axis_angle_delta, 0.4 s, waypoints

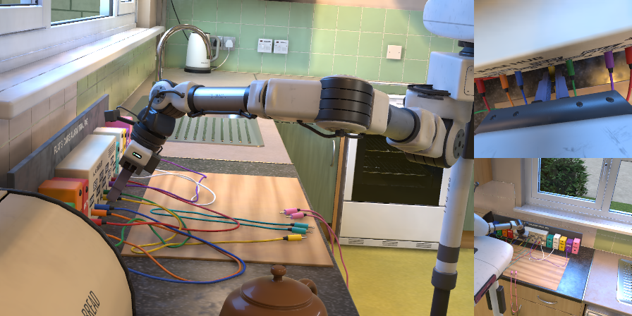R 888 52 61, 46 0 -89, -1 -100 0, 10. Base. Camera 706 1407 456, -4 -97 -22, -100 3 7

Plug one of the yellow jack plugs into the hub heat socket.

position: 1.4 0.2 -0.2; rotation: 0.03 -0.99 0.16 0.7; gripper: 0.0
base: 0.0 0.0 0.0
